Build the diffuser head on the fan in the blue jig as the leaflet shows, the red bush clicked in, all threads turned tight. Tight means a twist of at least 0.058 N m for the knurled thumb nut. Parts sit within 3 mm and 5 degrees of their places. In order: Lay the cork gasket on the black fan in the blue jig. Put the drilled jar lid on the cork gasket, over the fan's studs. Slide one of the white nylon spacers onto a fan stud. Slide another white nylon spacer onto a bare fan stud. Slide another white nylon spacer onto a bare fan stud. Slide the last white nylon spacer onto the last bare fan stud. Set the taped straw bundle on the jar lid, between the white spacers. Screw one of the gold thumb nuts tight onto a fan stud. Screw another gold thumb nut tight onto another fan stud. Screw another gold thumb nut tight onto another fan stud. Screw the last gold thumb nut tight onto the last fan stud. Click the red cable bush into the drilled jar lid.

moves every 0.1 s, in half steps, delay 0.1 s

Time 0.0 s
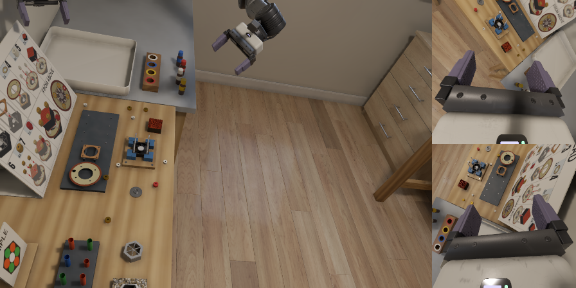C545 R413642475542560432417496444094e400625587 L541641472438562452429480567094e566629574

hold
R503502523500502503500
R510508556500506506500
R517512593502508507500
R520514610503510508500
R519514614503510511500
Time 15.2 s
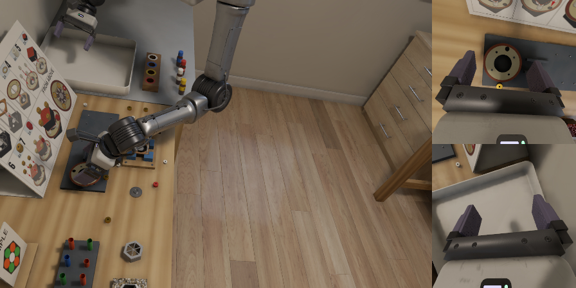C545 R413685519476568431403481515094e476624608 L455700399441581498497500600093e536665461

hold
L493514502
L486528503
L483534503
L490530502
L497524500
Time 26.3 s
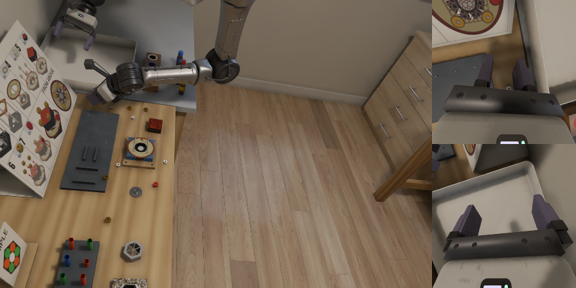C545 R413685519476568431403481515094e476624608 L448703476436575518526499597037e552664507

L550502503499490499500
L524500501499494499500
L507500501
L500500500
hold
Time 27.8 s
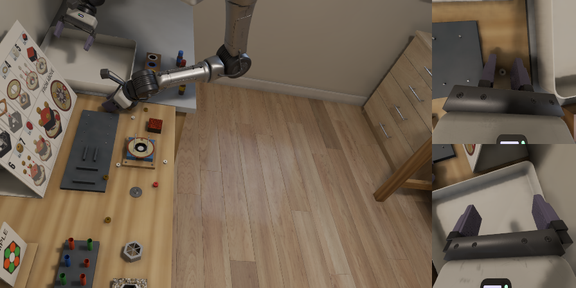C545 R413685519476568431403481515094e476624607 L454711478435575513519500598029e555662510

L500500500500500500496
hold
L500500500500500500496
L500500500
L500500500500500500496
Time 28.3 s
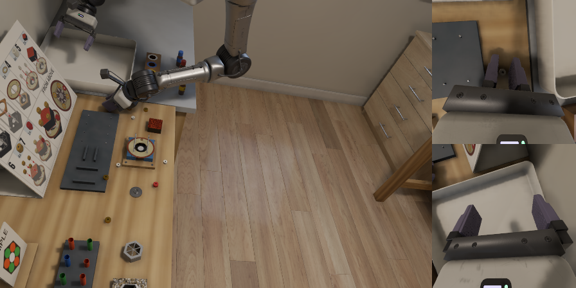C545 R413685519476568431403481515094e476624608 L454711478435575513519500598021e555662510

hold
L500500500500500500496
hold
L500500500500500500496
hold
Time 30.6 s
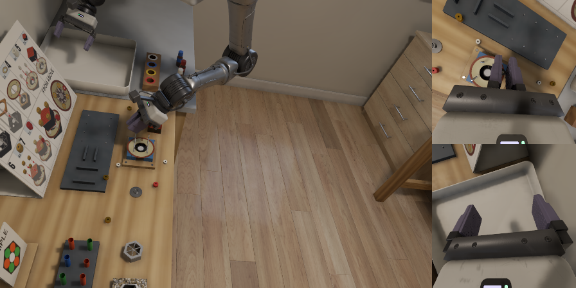C545 R414685519476568431403481515094e476624608 L481692434440575474460500592011e560661510

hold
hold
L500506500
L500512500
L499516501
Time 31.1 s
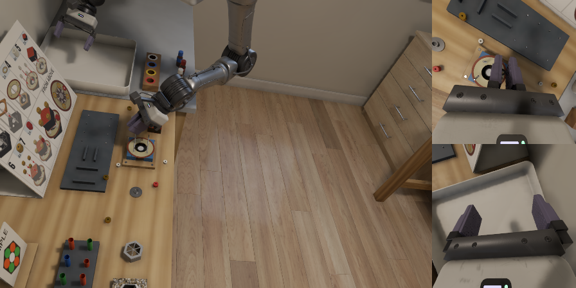C545 R413685519476568431403481515094e476624608 L481693434440575473459500591011e560661511

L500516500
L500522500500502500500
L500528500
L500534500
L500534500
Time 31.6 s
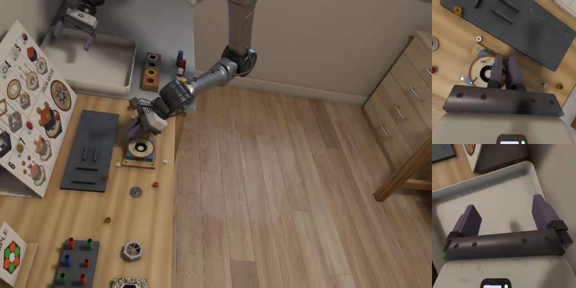C545 R413685519476568431403481515094e476624608 L481699434440575474460500592011e560661510

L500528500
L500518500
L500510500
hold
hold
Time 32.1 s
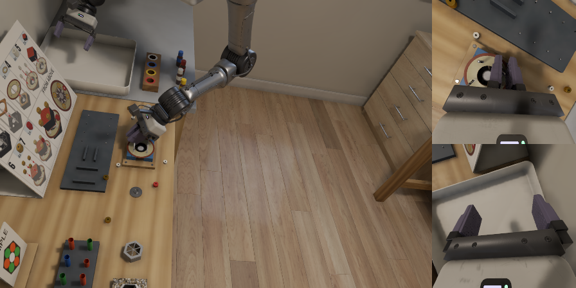C545 R413685519476568431403481515094e476624608 L481704434439575474460500592011e559661510

L500500500500500500509
hold
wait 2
L500496500
L500472500e506500500
L501446499500498500500e506498503
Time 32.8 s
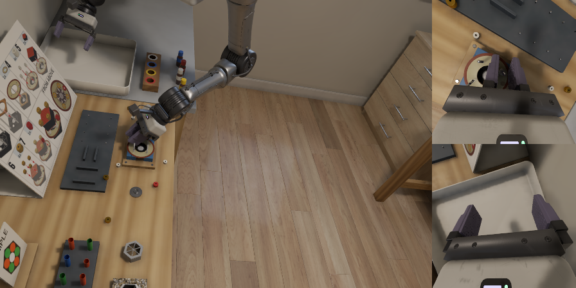C545 R413685519476568431403481515094e476624608 L481703434439575474460500592020e560661510

L515432493500494500500
L534436488500488500509
L562460479500478500500
L584488469500468500514e491486550
L595514466500464500500e489486553
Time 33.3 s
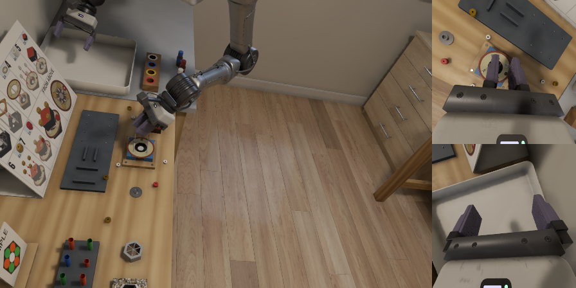C545 R413685519476568431403481515094e476624608 L490689431443575467450500586020e561658516

L590528469500466500516e497486538
L573544475500474500500e508490518
L552556483500484500500e507494507
L528554491e507500498
L513542495e504500496
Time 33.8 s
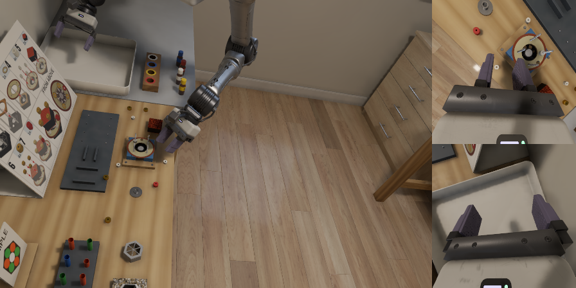C545 R413685519476568431403481515094e476624608 L508699425452575455432499573036e562656521

L504522498e501500496
L500508500e499500499
hold
L500500500
L500500500500498500496
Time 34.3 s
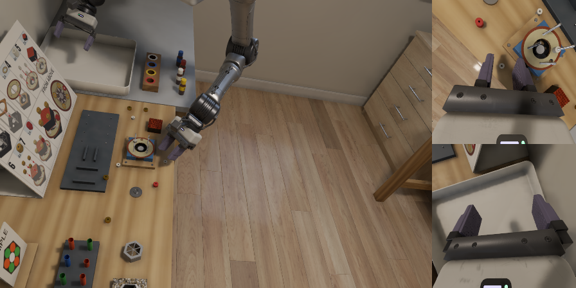C545 R413685519476568431403481515094e476624608 L509703425452575455432500573036e562656520

hold
L500500500500500500496
hold
hold
hold
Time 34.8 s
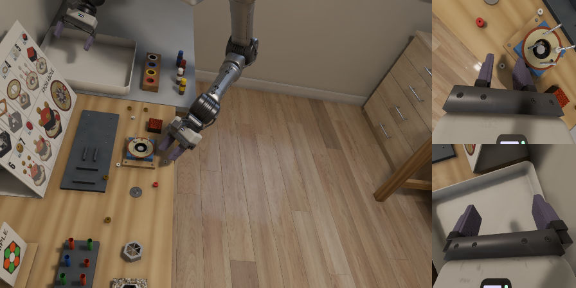C545 R413685519476568431403481515094e476624608 L510703425452575455431500573033e562656521

L499500501500500500496
L500500500
L500500500500500500496
L500500500500500500496
hold
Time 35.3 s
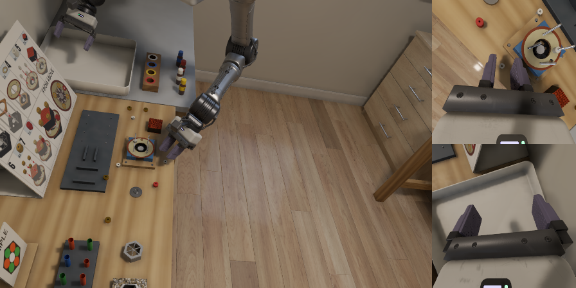C545 R413685519476568431403481515094e476624608 L509703425452575455431500573025e562656521

L500500500500500500496
L499502499
L493520493
L486536489501498499500
L487540490e488510483
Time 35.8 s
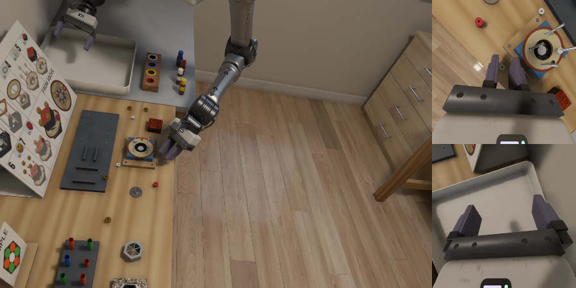C545 R413685519476568431403481515094e476624608 L508707423452575455431500572021e560658519

L494532494e497506489
L503518500
L501506501
hold
L500500500500500500496
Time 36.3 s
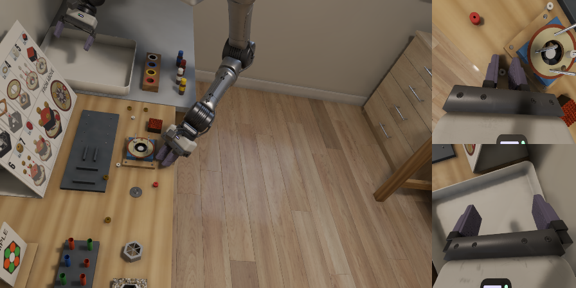C545 R413685519476568431403480515094e476624608 L507711423453576455431500572021e559658518

hold
L500500500500500500496
L500500500500500500496
L500500500500500500496
L500500500500500500496
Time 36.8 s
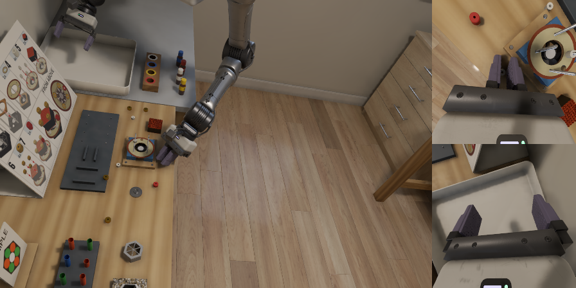C545 R413685519476568431403481515094e476624608 L507711423453576455431500572013e559658518

L500500500500500500497
L500500500500500500497
hold
L500500500500500500497
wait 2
L497476500
L494450500500502500500
L483434503500504500500
L472432506500506500500e492500503
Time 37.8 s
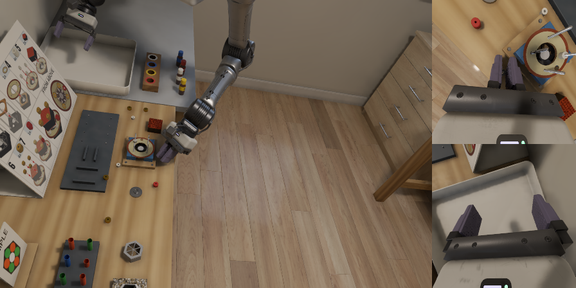C545 R413685519476568431403481515094e476624608 L507705423452576455431500573011e559658519

L458440510500508500500e487504499
L454452508500510500500
L459468508500508500500
L469480506500506500500
L482492505500504500500
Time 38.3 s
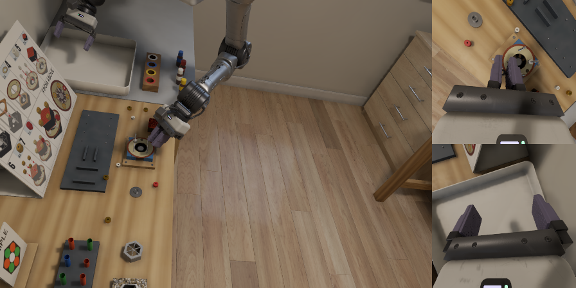C545 R413685519476568431403480515094e476624608 L497693425450576458436500577011e554659518

hold
L500500500
hold
L499500499
L486504495
L476508491
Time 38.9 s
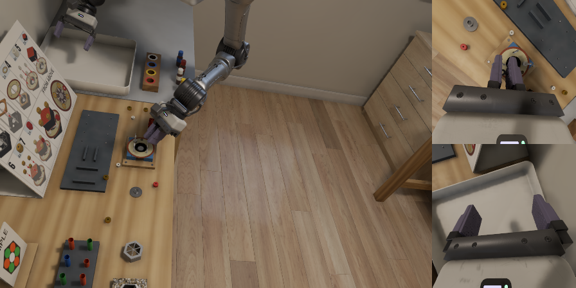C545 R413685519476568431403481515094e476624608 L495692425449576459437500578011e553660518

L479512494
L491514497
L501522501
L503530500
L500534500
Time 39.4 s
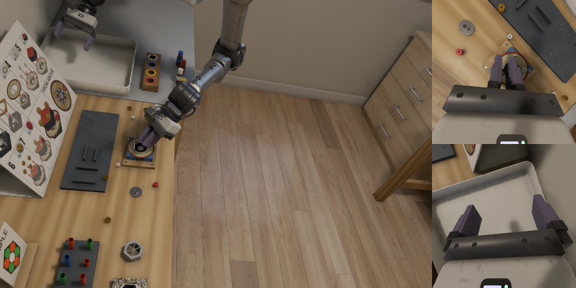C545 R413685519476568431403481515094e476624608 L492696424449576459437500578011e551661517

L500536500e508500494
L500530500e510500493
L501520499e507500496
L500510500
hold
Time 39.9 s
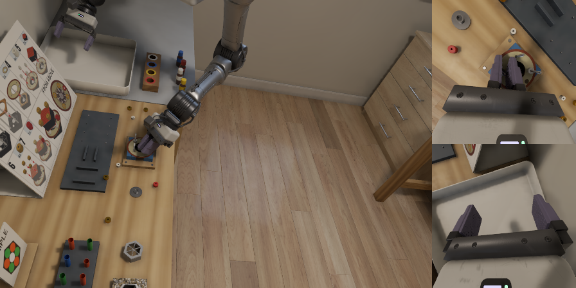C545 R413685519476568431403481515094e476624608 L492703424449576459437500578011e552661516

hold
hold
L500500500500500500509
hold
hold
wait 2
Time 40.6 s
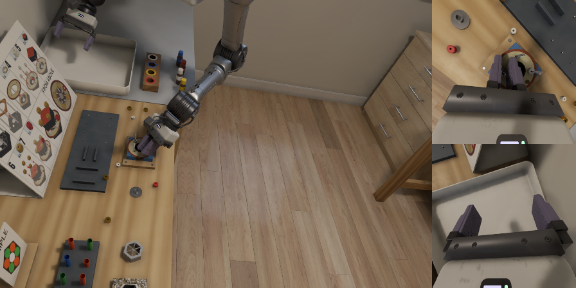C545 R413685519476568431403481515094e476624608 L492704424449576459437500578020e552661516

hold
L500482500
L500452500
L496426510499504501500
L491416527500512500503
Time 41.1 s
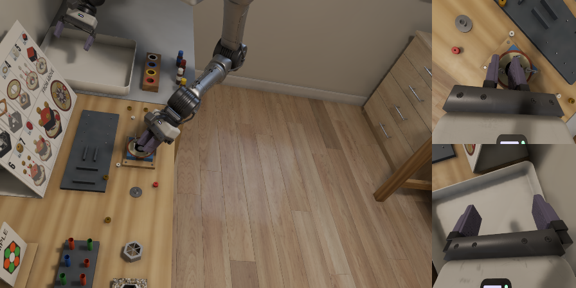C545 R413685519476568431403481515094e476624608 L492695425449575459438500578020e552661517

L480434556500524500506e529490513
L470464587500538500500e546482519
L463492611501546501511e554476524
L461502617501548501500e552474521
L461510617500548500504e546476516
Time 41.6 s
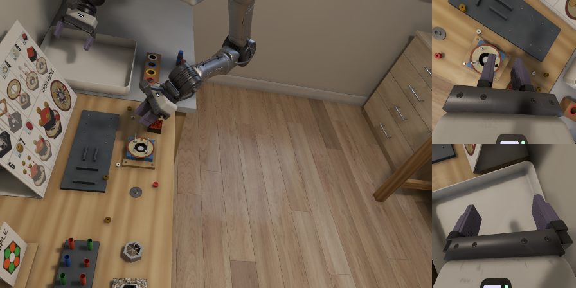C545 R413685519476568431403481515094e476624608 L484686447439576477465500594031e561656522

L462520613500548500500
L470540598500540500500
L476566571501526501500
L486574541501512501500
L494564521
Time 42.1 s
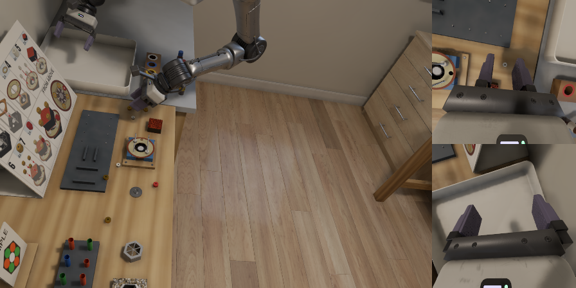C545 R413685519476568431403480515094e476624607 L477698468435575496493500600035e567653524

L499540507500502500500
L500518503
hold
L500500500
hold
L497506500500500500496
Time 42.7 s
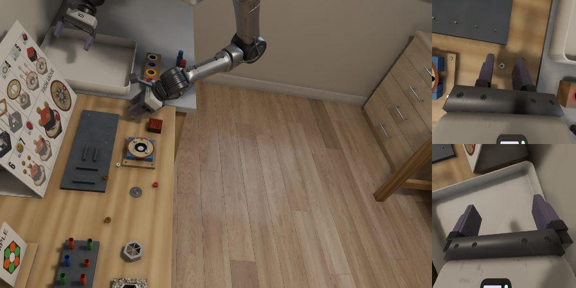C545 R413685519476568431403481515094e476624608 L476703469435575496494500600035e567653524

L492518500
L486526500500500500496
L486530500e491508489
L492528500e497506489
L499524499500500500496e500506492
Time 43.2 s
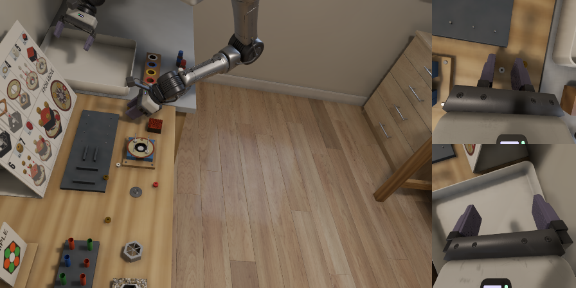C545 R413685519476568431403480515094e476624608 L474709469434575496494500600031e565655522

L500516500
L500508500500500500496
hold
hold
L500500500500500500496
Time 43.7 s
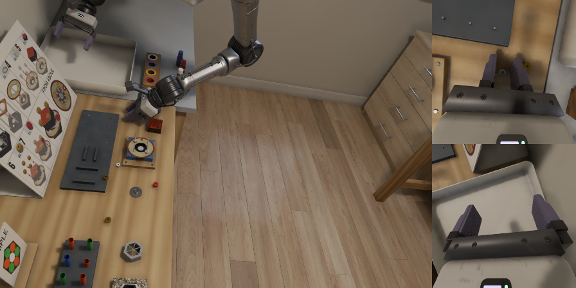C545 R413685519476568431403481515094e476624608 L474712469434575496494500600027e565655521

hold
L500500500500500500496
L500500500500500500496
L500500500500500500496
hold
L500500500500500500496
hold
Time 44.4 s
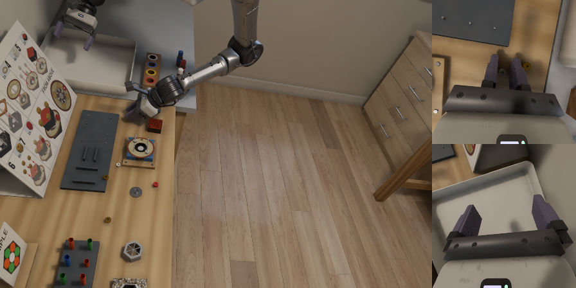C545 R413685519476568431403481515094e476624608 L474712469434575496494500600020e565655521

L500500500500500500496
hold
L500500500500500500496
L500500500500500500496
L500500500500500500496
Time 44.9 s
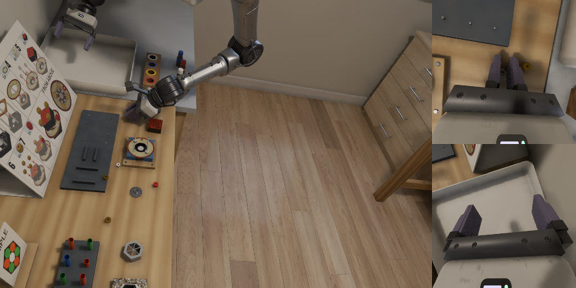C545 R413685519476568431403481515094e476624608 L474712469434575496494500600015e565655521

hold
L500500500500500500496
hold
L500500500500500500497
hold
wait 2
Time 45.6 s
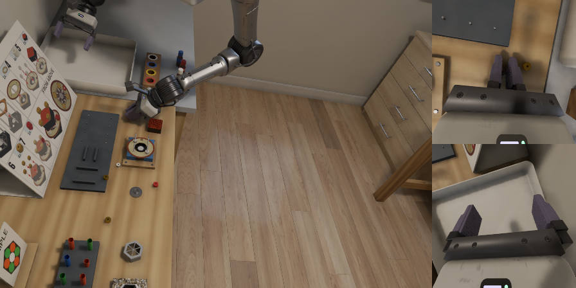C545 R413685519476568431403481515094e476624608 L474712469434575496494500600011e565655521

hold
L500500500500500500497
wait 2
L501470499
L503442494500498500500
L508422483500492500500
L515422470500488500500
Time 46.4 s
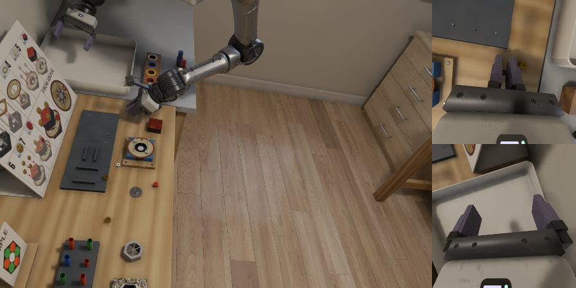C545 R413685519476568431403481515094e476624608 L475702467435575495492500600010e565654524

L525434447500482500500e501498501
L533452427500474500500e498504490
L540474411500468500500
L543492405500466500500
L543502408499466501500
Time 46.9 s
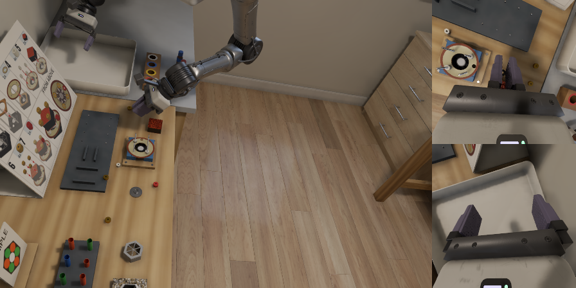C545 R413685519476568431403481515094e476624608 L484691449437576480469499595010e563655522

L539504418499470501500
L531504438500478500500
L521502457499484499500
L511502477
L504502493500496500500e501502496
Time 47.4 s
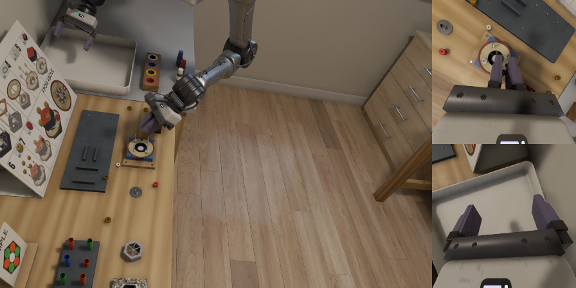C545 R413685519476568431403481515094e476624608 L491692435442575469453500588010e560658519

hold
hold
L500506500
L499512501
L500514500
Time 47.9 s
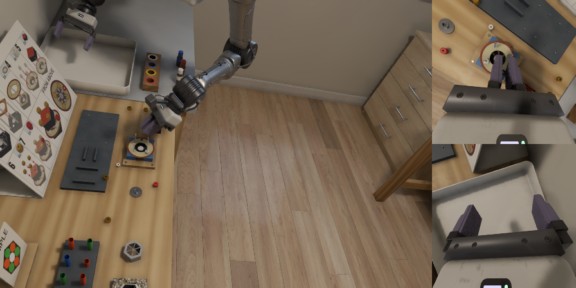C545 R413685519476568431403481515094e476624608 L491693435442575469452500588010e560658519

L500514500
L500522500
L500530500
L500534500
L500534500
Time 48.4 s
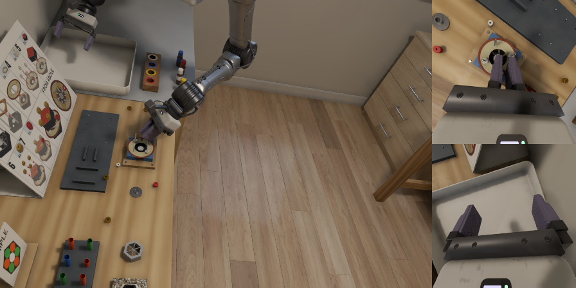C545 R413685519476568431403481515094e476624608 L491699435442575469452500588010e560658519

L500526500
L500518500
L500510500
hold
hold
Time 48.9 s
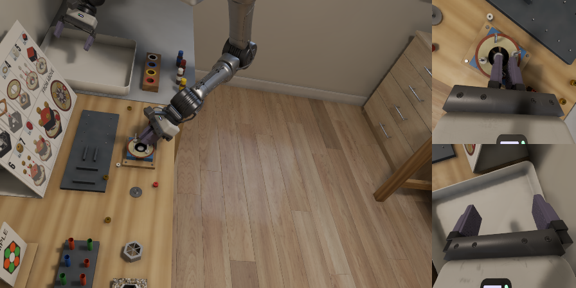C545 R413685519476568431403481515094e476624608 L491704435442575469452500588010e560658518

L500500500501500499510
hold
hold
hold
hold
hold
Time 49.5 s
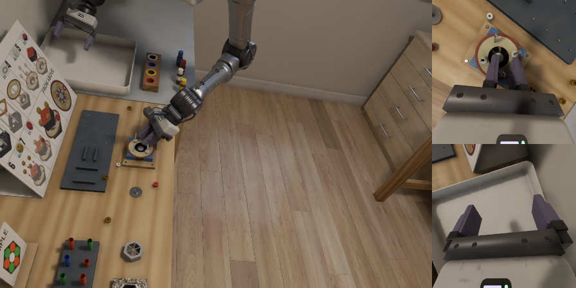C545 R413685519476568431403481515094e476624608 L491704435442576469452499588020e560658518

L500494500
L500466500e507498501
L497436497499500499505e503500497
L482430478501504493500
L462444456507506487512
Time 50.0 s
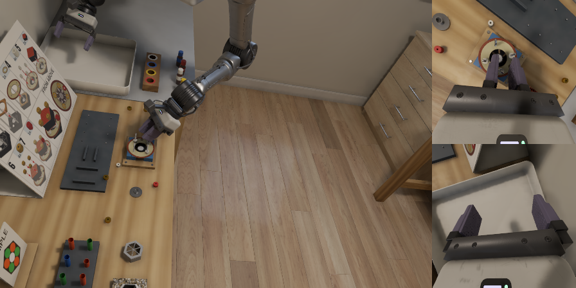C545 R414685519476568431403481515094e476624608 L490694433444577470453500588020e559659517

L442472431511508480500
L433504423512510476515
L440540429511510477500e435526394
L456562447507506484500e456512425
L478566471503502491500e478504462
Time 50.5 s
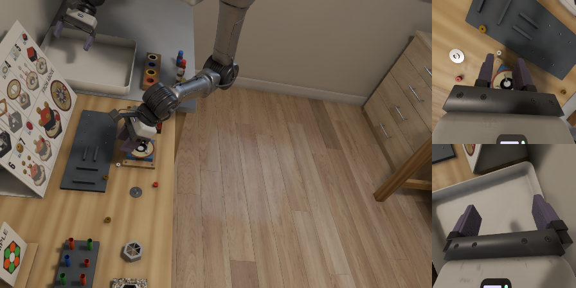C545 R413685519475568431403480515094e476624607 L476697416456588480459500591036e543667492

L488554489
L497530497500500500500
hold
hold
L500500500
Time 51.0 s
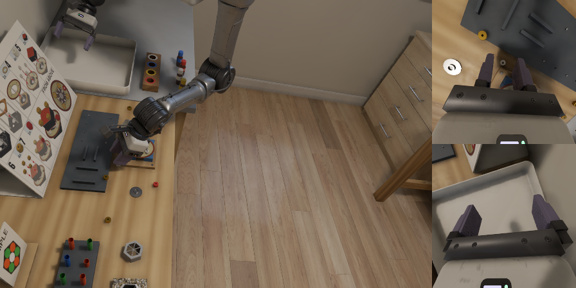C545 R413685519476568431403481515094e476624608 L474704414457588481460500591036e541667490

L500502500500500500496
hold
L500500500500500500496
hold
hold
L500500500500500500496
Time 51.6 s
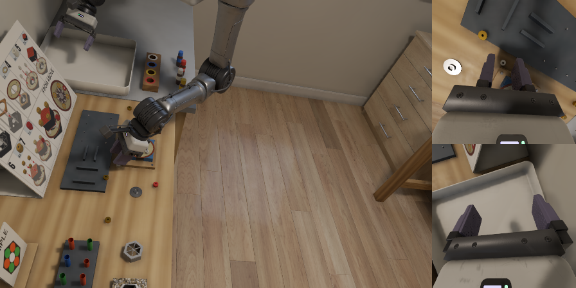C545 R413685519476568431403481515094e476624608 L474704414457588481460500591032e541667490

hold
L500500500500500500496
L500500500500500500496
hold
L500500500500500500496
hold
